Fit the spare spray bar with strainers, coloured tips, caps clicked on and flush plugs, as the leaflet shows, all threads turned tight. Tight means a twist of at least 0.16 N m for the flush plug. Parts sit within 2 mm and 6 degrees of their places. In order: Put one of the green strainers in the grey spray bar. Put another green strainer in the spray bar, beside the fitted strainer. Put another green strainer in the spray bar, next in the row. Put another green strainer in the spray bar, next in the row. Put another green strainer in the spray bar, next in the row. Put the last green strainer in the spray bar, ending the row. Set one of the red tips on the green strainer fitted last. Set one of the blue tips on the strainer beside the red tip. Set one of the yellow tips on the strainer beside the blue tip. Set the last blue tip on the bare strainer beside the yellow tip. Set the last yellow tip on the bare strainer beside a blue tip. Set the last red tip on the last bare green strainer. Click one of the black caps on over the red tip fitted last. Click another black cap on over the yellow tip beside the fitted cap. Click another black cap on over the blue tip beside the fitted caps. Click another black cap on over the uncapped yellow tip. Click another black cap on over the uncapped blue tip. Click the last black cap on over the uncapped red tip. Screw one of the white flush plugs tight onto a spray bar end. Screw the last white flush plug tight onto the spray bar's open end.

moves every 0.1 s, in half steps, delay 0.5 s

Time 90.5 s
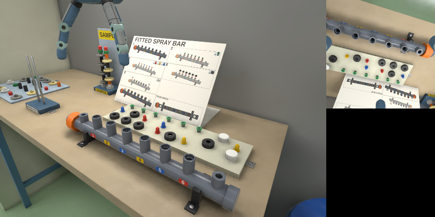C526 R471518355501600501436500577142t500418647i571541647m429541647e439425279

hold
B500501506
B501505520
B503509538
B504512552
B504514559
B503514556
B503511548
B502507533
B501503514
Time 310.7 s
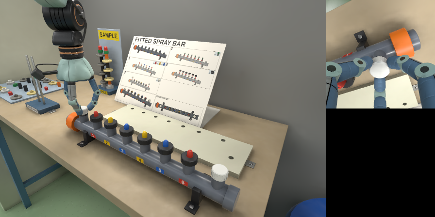C526 R441564384500600500518500598025t500479646i516509647m481509646e434442321

R500500500500608498500
R500500500500608500500
R502502500500610500500
R500500500500610498500
R500500500500612498500i493495496m509495496
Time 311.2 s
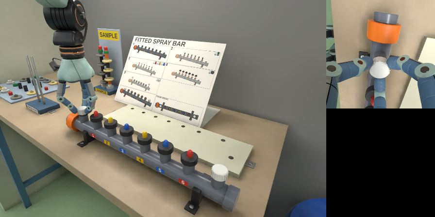C526 R441564384500600500593500536025t500479646i516509646m481509646e434442321

R500502500500612500500
R500500500500608500500
R500500500500602498500t500505498i494496497m507496497
R500500500500562500500t500502499i498499499m502499499
R500500500500522500500t500499500i501501500m499500500
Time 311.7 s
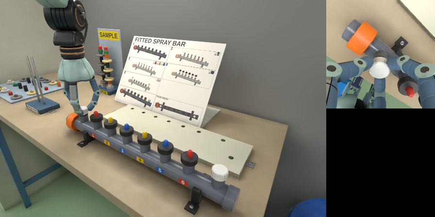C526 R442564384500600500579500439025t500479646i516510647m481510646e434442321

Rt500497500i502502500m497501500
Rt500495500i503502500m496502500
hold
Rt500498500i504502500m498501500
hold
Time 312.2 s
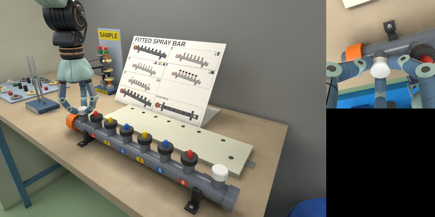C526 R442564384500600500511500401026t500479646i517510646m481511646e434442321

Rm499501500
Rt500499500
Rt500499501
hold
hold
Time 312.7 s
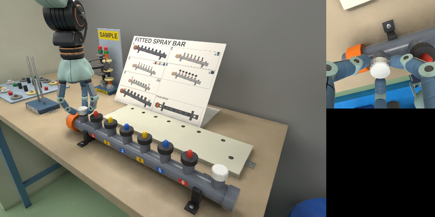C526 R442564384500600500511500401035t500474646i521512646m477513646e434442321

R500500500500454500500
R500500500500408500500
R500500500500390502500
R500500500500390502500
R500500500500388500500
R500500500500388500500
R500500500500388502500
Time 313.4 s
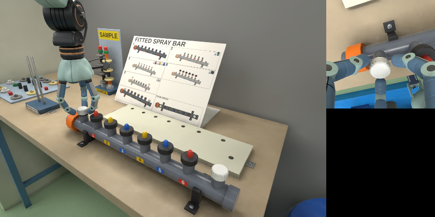C526 R442564384500600500534500406038t500473647i523513647m476514646e434442321

R500500500500390502500
R500500500500388500500
R500500500500388500500
R500500500500390502500
R500500502500392502500
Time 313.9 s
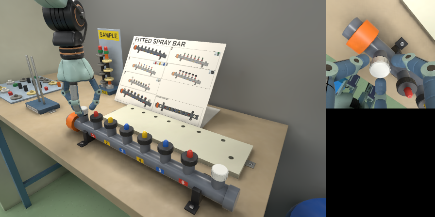C526 R442564384500600500598500481038t500473647i523513647m476514646e434442321

R500498502500390500500
R498498500500388500500
R498500498500388500500
R500500500500388502500
R500500500500388502500
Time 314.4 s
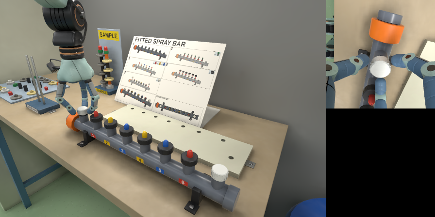C526 R442564384500600500565500576038t500473647i523513647m476514646e435442321

R500500500500388500500
R500500500500390500500
R500500500500390500500
R500500500500390500500
R500500500500390500500
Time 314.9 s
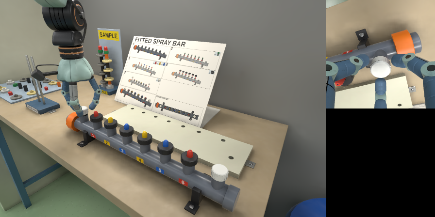C526 R441564384500600500467500594038t500473647i523513647m476514646e434442321

R500500500500390502500
R500500500500388502500
R500500500500388500500
R500500500500388500500t500506500i496498500m504498500
R500500500500388500500
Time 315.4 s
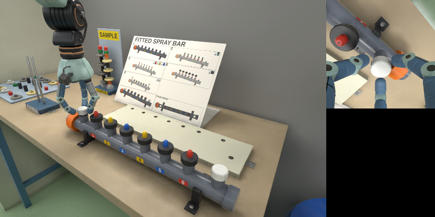C526 R441564384500600500402500520038t500473647i523513647m476514646e434442321

R500498500500396502500t500506500i496498500m504498500
R500498500500434502500t500506500i496497500m504498500
R500500500t500506500i496497500m504498500
Rt500500499i500499500m504497500
Rt500504498i496497498m504498498
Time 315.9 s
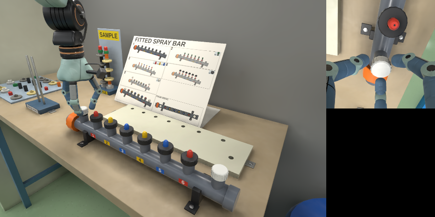C526 R441564384500600500434500425034t500476647i521512647m478513646e434442321

R500502500500508500500t500508496i491495495m507496496
R500500500500546498500m507496496
R500500500500588498500t500507497i493496497m505496497
R500500500500608500500i493496497m506496497
R500500500500612500500t500508497i491496496m507495497
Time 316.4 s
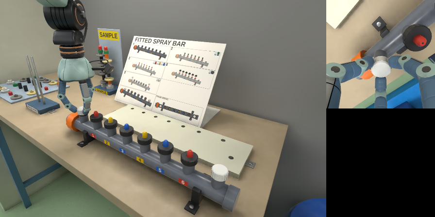C526 R441564384500600500468500405026t500479647i519511647m482511647e434442321

R500500500500610498500i490495496
R498500500500610498500t500509496m508494496
R498500500500610500500
R498500500500612500500
R498500500500612500500
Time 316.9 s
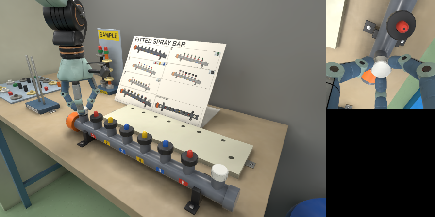C526 R442564384500600500417500444025t500481647i518510646m482511646e434442321

R498500502500610500500
R500500502500612498500
R500500502500610498500
R500500502500610500500
R500500502500610500500
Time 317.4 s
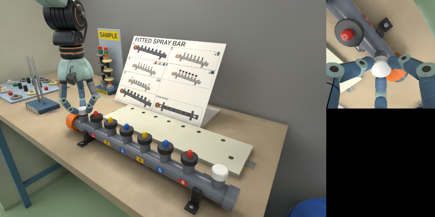C526 R441564384500600500410500544024t500480647i518510646m483510646e434442321

R500500502500612500500
R500500502500610500500
R500500502500612500500
R500500502500612498500
R500500502500610498500
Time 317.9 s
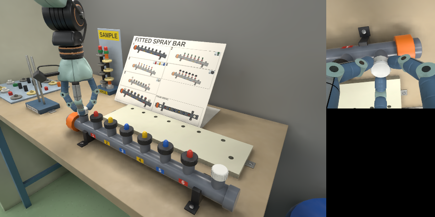C526 R441564384500600500493500600024t500480647i518510646m482510646e434442321

R500500502500610498500
R500500502500612500500
R500500500500612500500
R502500500500610498500
R500500500500612498500
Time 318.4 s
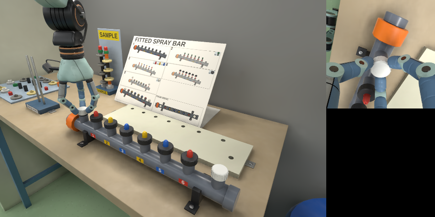C526 R441564384500600500582500557024t500480647i518510646m482510646e434442321

R500500500500608500500
R500500500500612500500
R500500500500610498500
R500500500500604498500t500506498i493496497m506495498
R500500500500566500500t500502499i497499499m502498499
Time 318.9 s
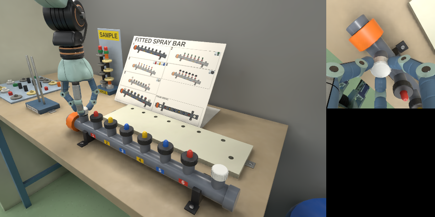C526 R441564384500600500591500458024t500481647i517510646m482510646e434442321

R500500500500522500500t500499500i501500500m499500500
Rt500497500i503502500m497502500
Rt500495500i504503500m496502500
R500500500t500493500i505503500m495503500
Rt500495500i503502500m497501500
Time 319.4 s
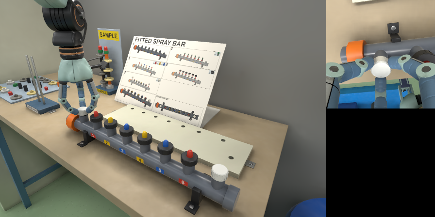C526 R441564384500600500515500401025t500481647i518510647m482511646e434442321

Rt500498500
hold
hold
R500500500500454500500
R500500500500408502500
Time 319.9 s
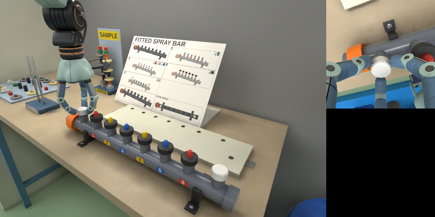C526 R441564384500600500511500401037t500474647i523513647m477513646e434442321

R500500500500390502500
R500500500500388500500
R500500500500390500500
R500500500500390502500
R500500500500388502500
R500500500500390500500
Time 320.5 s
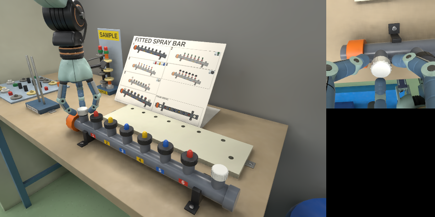C526 R441564384500600500553500415038t500473647i523514647m476513646e434442321

R500500500500390500500
R500500500500388502500
R500500500500388502500
R500500500500388500500
R500500500500388500500
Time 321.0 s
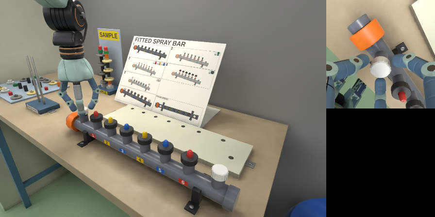C526 R441564384500600500600500502038t500473647i523514647m476513646e434442321

R500500500500390502500
R500500500500390502500
R500500500500388500500
R500500500500388500500
R500500500500390500500
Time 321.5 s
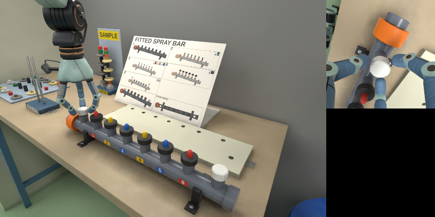C526 R441564384500600500548500588038t500473647i523514647m476513646e434442321

R500500500500390500500
R500500500500388502500
R500500500500388502500
R500500500500390500500
R500500500500390500500
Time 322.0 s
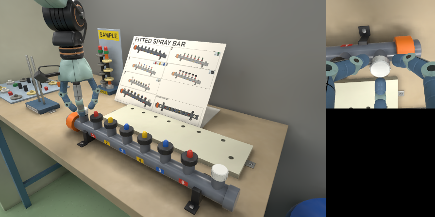C526 R441564384500600500448500586038t500473647i523514647m476513646e434442321

R500500500500388500500
R500500500500388500500
R500500500500386502500t500506500i496497500m504498500
R500500500500388502500
R500500500500396500500t500506500i496497500m504498500
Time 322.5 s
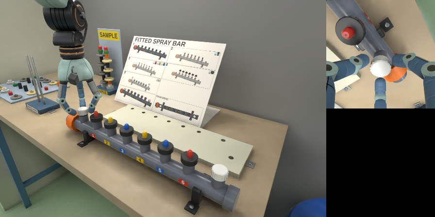C526 R441564384500600500400500499038t500473647i523514647m476513646e434442321

R500500500500438500500t500506500i495497500m504498500
R500500500500476500500t500506500i495497500m504498500
Rt500501499i500500499m504498500
Rt500504498i496497498m503498499
R500500500500508500500t500507497i492494496m507496497
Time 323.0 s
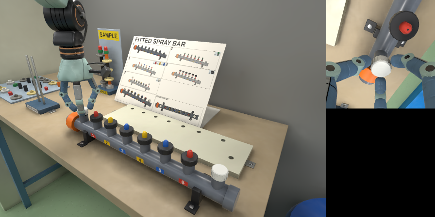C526 R441564384500600500451500413030t500478647i520512647m479512646e434442321

R500500500500546500500
R500500500500588500500t500507497
R500500500500608500500t500507497m506496496
R500500500500612498500t500508497i490495496m507495496
R500500500500610498500t500509496i489495495m507494496
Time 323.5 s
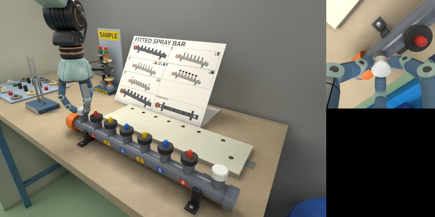C526 R441564384500600500468500405026t500480647i519511647m482510647e434442321

R500500500500608500500i488495495m508494496
R500500500500612500500
R498500500500612498500
R498500500500610498500m508494496
R498500500500610500500
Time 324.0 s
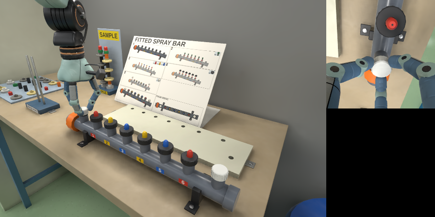C526 R442564384500600500408500462025t500481647i519510647m483511646e434442321

R498500502500612500500
R498500502500612500500
R500500502500612500500
R500500502500614498500
R500500502500612498500
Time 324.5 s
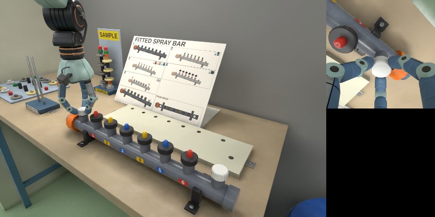C526 R442564384500600500420500560024t500481647i518510647m482510646e434442321

R500500502500610500500
R500500502500612500500i491495496
R500500502500614498500
R500500502500610498500
R500500502500610498500
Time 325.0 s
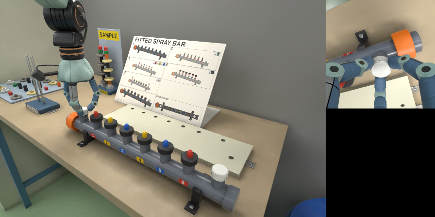C526 R441565384500600500512500599024t500480647i518510647m482509646e434442321

R500500502500610500500
R500500502500614500500
R500500500500612498500
R500500500500612498500
R500500500500610498500
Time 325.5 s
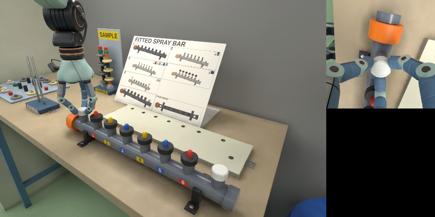C526 R441565384500600500592500540024t500480647i518510647m482510646e434442321

R502500500500612498500
R500500500500612498500
R500500500500604500500t500507497i493496497m507496497
R500500500500566500500t500502499i497498499m502498499
R500500500500524500500t500499500i501500500m499500500
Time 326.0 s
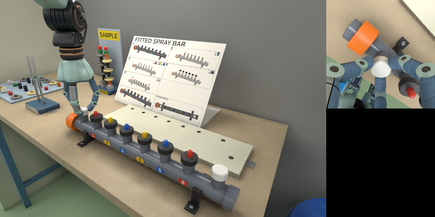C526 R441565384500600500580500440024t500481647i518510647m482510646e434442321

Rt500497500i503502500m497501500
Rt500495500i504503500m495502500
Rt500493500i505503500m494503500
Rt500495500i503502500m497502500
Rt500498500
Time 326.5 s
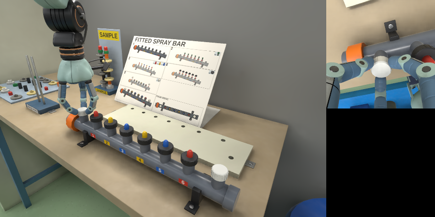C526 R441565384500600500512500401025t500480647i518510647m482510646e434442321

hold
hold
R500500500500454500500
R500500500500408500500
R500500500500390500500
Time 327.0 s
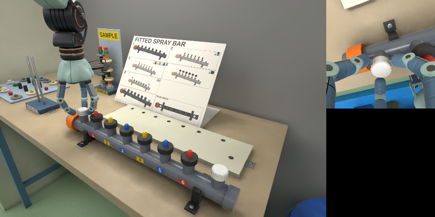C526 R441565384500600500512500401039t500473647i524514647m476513646e434442321

R500500500500390502500
R500498500500390502500
R502500500500388502500
R500500500500386500500
R500500500500388500500
R500500500500392502500
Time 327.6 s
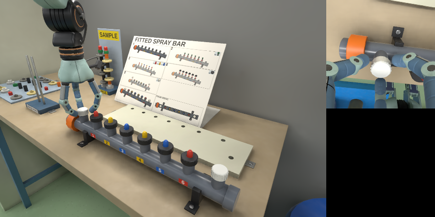C526 R441565384500600500569500428038t500473647i524514647m476513646e434442321

R500500500500390502500
R500500500500388502500
R500500500500388500500
R500500500500388500500
R500500500500388502500
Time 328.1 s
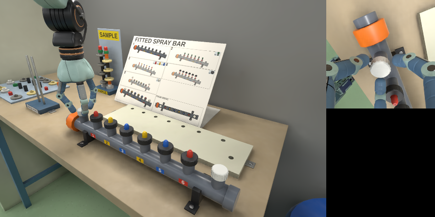C526 R441565384500600500597500524038t500473647i524514647m476513646e434442321

R500500500500390502500
R500500500500390500500
R500500500500390500500
R500500500500388500500
R500500500500388502500
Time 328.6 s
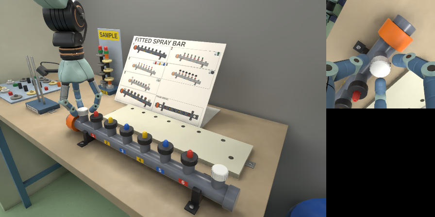C526 R441565384500600500528500596038t500473647i524514647m476513646e434442321

R500500500500390502500
R500500500500390500500
R500500500500390500500
R500500500500390500500
R500500500500388502500
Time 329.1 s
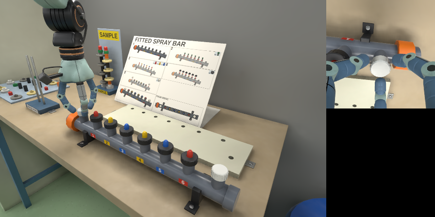C526 R441565384500600500431500572038t500473647i524514647m476513646e434442321

R500500500500388502500
R500500500500388500500t500506500i495497500m504498500
R500500500502388500500
R500500500500396502500t500506500i495497500m504498500
R500500500500436500500t500506500i495497500m504498500
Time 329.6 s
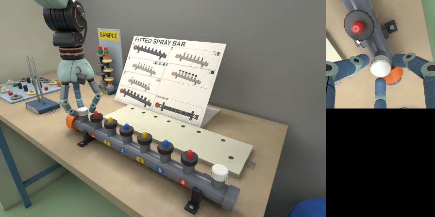C526 R441565384500600500402500478038t500473647i524514647m476513646e434442321

R500500500500476500500t500506499i495497499m504498500
Rt500501499i500499499m504498500
Rt500504498i495496498m503498499
R500500500500508500500t500508497i491494496m507496497
R500500500500548500500t500508497
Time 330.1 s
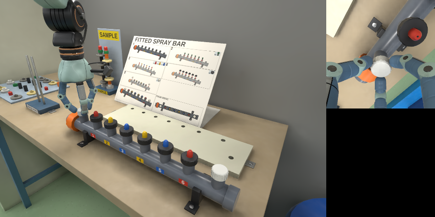C526 R441565384500600500464500407028t500479647i519511647m480511646e434442321

R500500500500590500500i492495496
R500500500500608498500i491495496m506496496
R500500500500610498500t500508497i490495496m507495496
R498500500500610500500i489494495m508494496
R498500500500612500500t500509496i488494495
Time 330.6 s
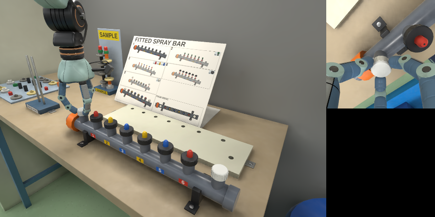C526 R441565384500600500463500407025t500481647i518511647m482511647e434442321

R500500500500612498500
R498500500500612498500
R498500500500610500500
R500500502500610500500
R500500502500612500500
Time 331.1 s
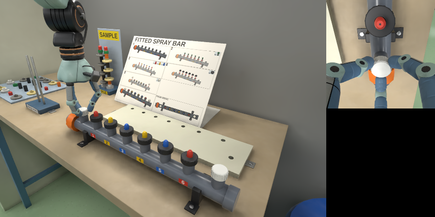C526 R442565384500600500402500481024t500481647i518510647m483510646e434442321

R498500502500610500500
R500500502500610500500
R500500502500612498500
R500500502500612498500
R500500502500612500500
